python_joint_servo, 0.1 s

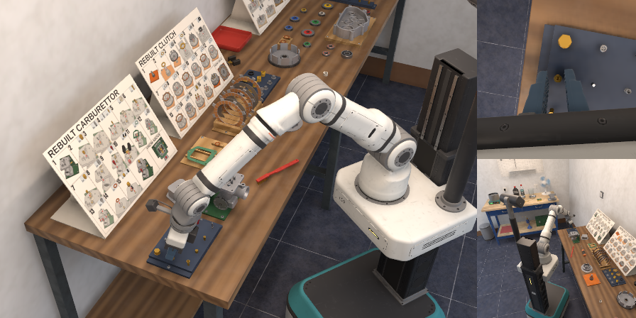R joints 0 43 83 -16 41 48, 736 -44 898, 24 -18 -95, -61 -79 0, 19. Torso joints 464. Base. Camera 1066 941 2119, -36 -66 -66, -88 47 0
arm.servo_j([0.006, 0.758, 1.444, -0.278, 0.716, 0.838])
arm.gripper.move(0.019)
torso.move(0.464)
base.move(0.000, 0.000, 0.000)

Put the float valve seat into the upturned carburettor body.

arm.servo_j([0.007, 0.764, 1.446, -0.280, 0.709, 0.840])
